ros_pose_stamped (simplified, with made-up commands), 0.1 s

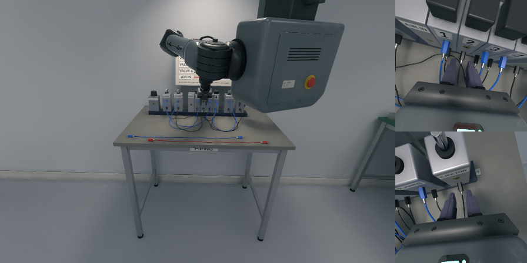R 507 -247 116, 45 -23 -87, -47 -88 -1, 25. L 616 1 117, 47 -17 -87, -33 -94 0, 25. Base. Camera -524 539 504, 82 -36 -44, -39 -92 2
right_pose: {position: {x: 0.5071, y: -0.2474, z: 0.1163}, orientation: {x: 0.937, y: -0.235, z: 0.253, w: 0.059}}
right_gripper: {position: 0.0254}
left_pose: {position: {x: 0.6165, y: 0.0012, z: 0.1168}, orientation: {x: 0.952, y: -0.162, z: 0.255, w: 0.044}}
left_gripper: {position: 0.0254}
base: {forward: 0.0000, left: 0.0000, turn_left: 0.000}

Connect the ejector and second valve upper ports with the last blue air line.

right_pose: {position: {x: 0.4853, y: -0.2312, z: 0.1464}, orientation: {x: 0.914, y: -0.310, z: 0.247, w: 0.083}}
left_pose: {position: {x: 0.6000, y: 0.0324, z: 0.1460}, orientation: {x: 0.962, y: -0.086, z: 0.258, w: 0.024}}
